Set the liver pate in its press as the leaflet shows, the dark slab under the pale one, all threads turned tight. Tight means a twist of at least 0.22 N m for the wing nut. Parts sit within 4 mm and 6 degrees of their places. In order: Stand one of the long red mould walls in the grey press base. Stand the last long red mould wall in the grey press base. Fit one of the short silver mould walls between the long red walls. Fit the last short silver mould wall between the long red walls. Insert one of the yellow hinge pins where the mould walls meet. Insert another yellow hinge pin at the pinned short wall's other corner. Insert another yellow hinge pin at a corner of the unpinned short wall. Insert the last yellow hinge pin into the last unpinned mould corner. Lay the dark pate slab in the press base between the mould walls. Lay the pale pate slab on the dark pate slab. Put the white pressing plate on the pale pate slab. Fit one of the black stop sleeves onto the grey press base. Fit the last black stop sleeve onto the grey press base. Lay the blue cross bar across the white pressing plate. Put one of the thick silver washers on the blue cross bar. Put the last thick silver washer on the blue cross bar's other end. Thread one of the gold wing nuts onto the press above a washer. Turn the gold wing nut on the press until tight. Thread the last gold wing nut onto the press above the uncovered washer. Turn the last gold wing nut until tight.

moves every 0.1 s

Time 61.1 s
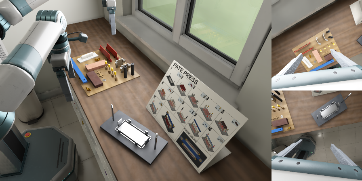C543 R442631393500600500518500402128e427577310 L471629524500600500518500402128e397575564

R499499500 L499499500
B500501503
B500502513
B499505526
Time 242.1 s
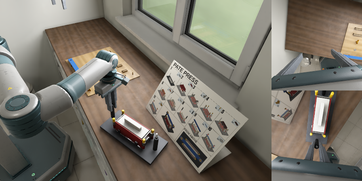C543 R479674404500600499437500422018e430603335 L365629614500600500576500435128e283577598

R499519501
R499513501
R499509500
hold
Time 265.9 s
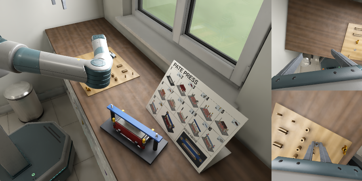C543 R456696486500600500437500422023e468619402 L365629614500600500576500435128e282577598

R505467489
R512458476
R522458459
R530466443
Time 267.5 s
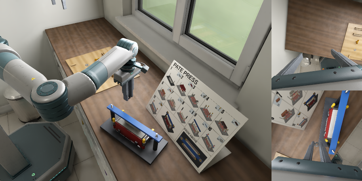C543 R499666414500600501437500422023e445604349 L365629614500600500576500435128e282577598

R538479428e489499487
R538479428e492500491
R538479429e497501495
R538480428
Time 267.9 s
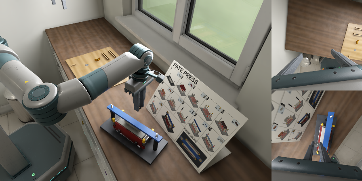C543 R512660392499600501437500422023e441603345 L365629614500600500576500435128e282577598

R538480429
R537482431
R533489438
R528499447
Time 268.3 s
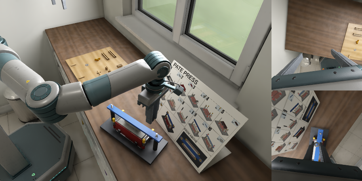C543 R522656374499600501437501422023e443603347 L365629614500600500576500435128e282577598

R519513463
R512522478
R505523490
R502518497
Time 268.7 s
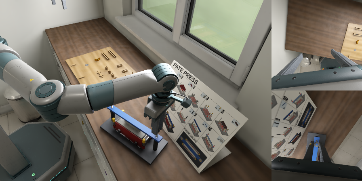C543 R528662364500600500437500422023e445603349 L365629614500600500576500435128e282577598

R499510499
hold
R499501500
hold
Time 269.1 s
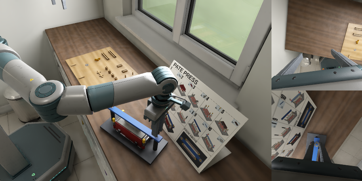C543 R528664364500600500437500422023e444604349 L365629614500600500576500435128e282577598

hold
hold
R498498500
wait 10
R499500501
R499502501
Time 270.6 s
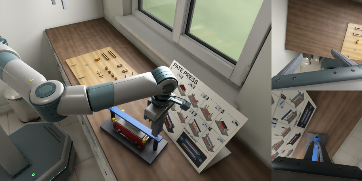C543 R528664364500600500437500422023e444604349 L365629614500600500576500435128e282577598

R499504501
R499505500
R499506500
R499506500
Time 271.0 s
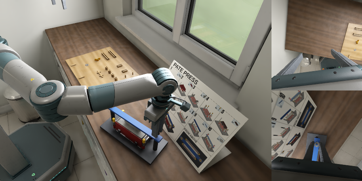C543 R528666364500600500437500422023e444604349 L365629614500600500576500435128e282577598

R499506500
R499498500
hold
hold
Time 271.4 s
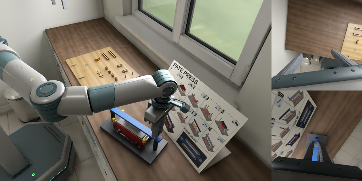C543 R528667364500600500437500422023e444604349 L365629614500600500576500435128e282577598

hold
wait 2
R498499500
hold
R498500499
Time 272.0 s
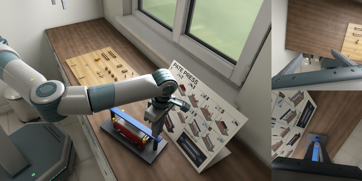C543 R528666364500600500437500422023e444604349 L365629614500600500576500435128e282577598

R498501499
R499502499
hold
R500500500
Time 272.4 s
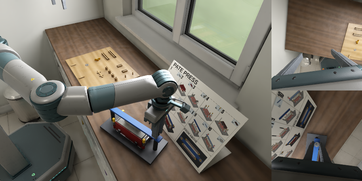C543 R528667364500600500437500422023e444604349 L365629614500600500576500435128e282577598

R500499501
R499499501
R499500502
R498501502
R498502502
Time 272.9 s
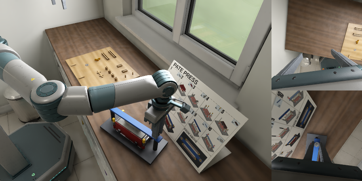C543 R528668364500600500437500422023e444604349 L365629614500600500576500435128e282577598

R498502502
R497501501
hold
hold
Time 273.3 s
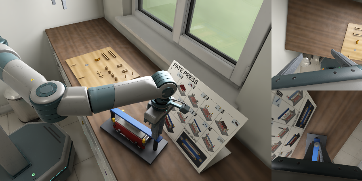C543 R528668364500600499437500422023e444604349 L365629614500600500576500435128e282577598

R498499500
R498500500
R499500501
hold
hold
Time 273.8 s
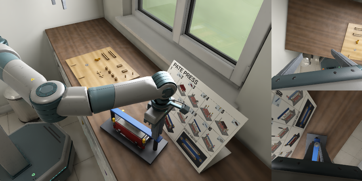C543 R528669364500600500437500422023e444604349 L365629614500600500576500435128e282577598

R499499501
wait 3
R499500501
R499501501
R499503501
R498504501
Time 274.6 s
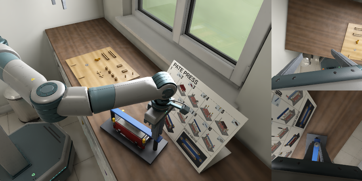C543 R528669364500600500437500422023e444604349 L365629614500600500576500435128e282577598

R498505501
R498504501
R498503501
hold
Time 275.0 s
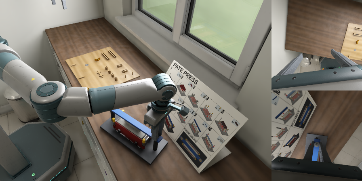C543 R528671364500600500437500422023e444604349 L365629614500600500576500435128e282577598

hold
R499498500
hold
hold
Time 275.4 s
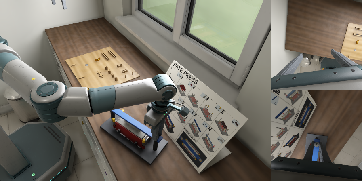C543 R528671364500600500437500422023e444604349 L365629614500600500576500435128e282577598

hold
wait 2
R498498501500500500515
hold
hold
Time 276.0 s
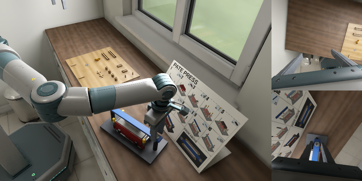C543 R528671365500600500437500422038e444604349 L365629614500600500576500435128e282577598

R499499500
hold
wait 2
R498490500
R497480501
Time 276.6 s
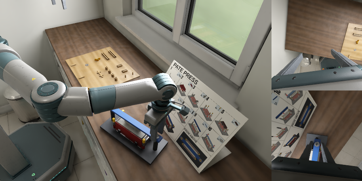C543 R528671365500600500437500422038e444604349 L365629614500600500576500435128e282577598

R492465509
R485456520
R474464538
R465479553
